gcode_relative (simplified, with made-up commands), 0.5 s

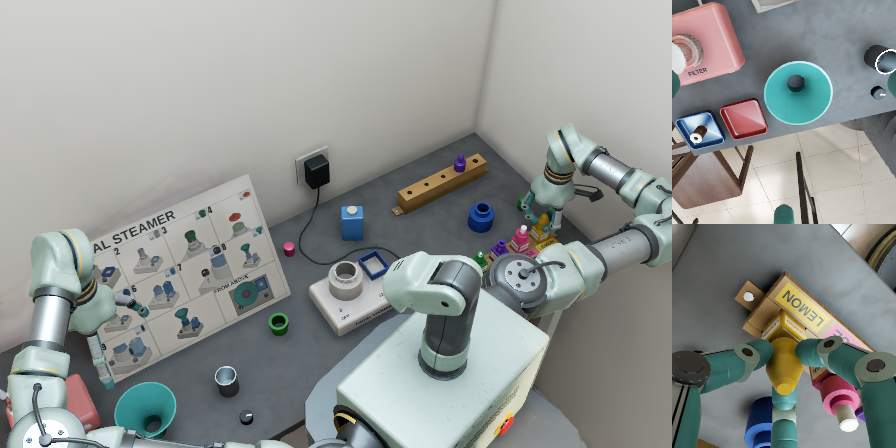R 186 -622 84, 0 0 -100, 8 100 0, 19, tips 0 -17 146, 15 9 146, -16 9 146. L 515 286 284, 0 0 -100, 0 -100 0, 142, tips 0 82 147, 71 -41 147, -71 -41 147. Base. Camera -239 459 1378, 45 -45 -77, -72 -70 -2

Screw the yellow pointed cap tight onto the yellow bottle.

T1 G91 G1 X0.0 Y0.6 Z-0.8 A-0.1 B0.0 C-55.6 S4.4
